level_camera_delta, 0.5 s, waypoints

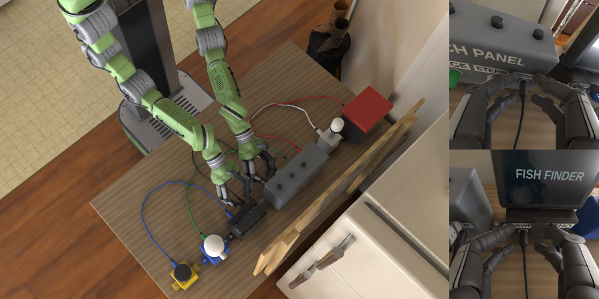R 34 1403 398, 49 61 -62, -74 -8 -67, 23, tips 18 -20 145, 18 19 145, -18 23 147, -18 -23 147. L 116 1404 474, 43 59 -69, -71 -26 -66, 21, tips 18 20 146, 18 -17 145, -18 -19 146, -18 19 146. Base. Camera 1469, -1 92 38, 100 2 0

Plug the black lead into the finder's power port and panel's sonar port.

R476462521500500500521t501492501i500511501m500506500r500494500 L481465524499500500520t500509501i500489501m500491500r500509502 B500500500
